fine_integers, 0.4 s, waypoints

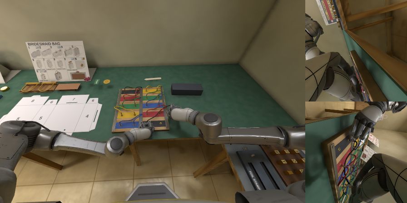R 536 -141 102, 87 -1 -49, 1 100 0, 0, tips 18 42 123, 20 57 124, 7 49 67, -11 47 61. L 486 15 35, 91 -14 -38, 15 99 0, 0, tips 18 -43 123, 19 -59 124, 7 -49 68, -11 -46 60. Base. Head -2 49. Camera 133 -4 629, 66 -3 -75, -4 -100 0
53559,-14094,10151,138,20784,-105,0,1822,4204,12257,1976,5748,12371,698,4915,6736,-1062,4662,6065,48561,1477,3533,1461,19609,-1005,0,1828,-4257,12292,1919,-5924,12418,720,-4865,6819,-1087,-4630,5995,0,0,0,-404,8484

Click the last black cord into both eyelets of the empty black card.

51021,-9615,9035,138,20781,-100,59,1923,5228,11790,2148,4770,11804,698,4918,6732,-1060,4665,6058,47190,4509,5929,1525,20059,-939,697,1702,-3303,12295,1807,-6922,12415,720,-4665,7319,-1087,-4530,6595,-6,4,2,-405,8480
